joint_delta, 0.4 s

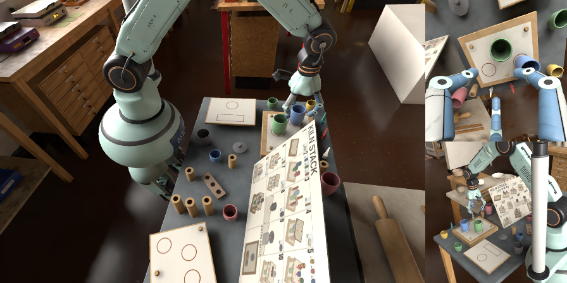R joints -6 34 93 -1 49 -37, 530 55 177, -1 0 -100, 73 69 -1, 71, tips 0 -44 147, 37 22 146, -38 22 146. Torso joints 312. Base. Camera 386 -554 705, -18 62 -76, 98 18 -9

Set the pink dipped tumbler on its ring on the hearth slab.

R555532332504633551501t500500500i500500500m500500500 B500500500
